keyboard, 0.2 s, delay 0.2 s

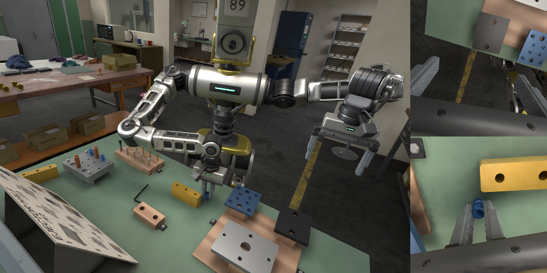R 57 562 599, 1 100 0, -93 1 37, 16. L 364 298 465, 0 100 0, -88 0 48, 110. Base. Camera 590, 4 47 88, 100 -9 0

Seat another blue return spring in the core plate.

R> a2 r22 e2 x16
